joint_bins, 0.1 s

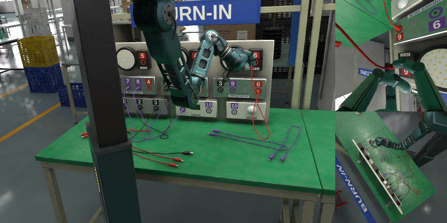R joints -32 19 120 -46 -108 -46, 564 162 328, 86 18 -47, 7 88 48, 21, tips 0 30 106, 11 6 149, -12 7 149. Torso joints 770. Base. Camera -232 -895 676, 32 87 -39, 93 -37 -7

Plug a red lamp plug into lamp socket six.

127 133 122 128 130 128 30 128 128 128 128 128 128 128 128 128 128 128 128 128
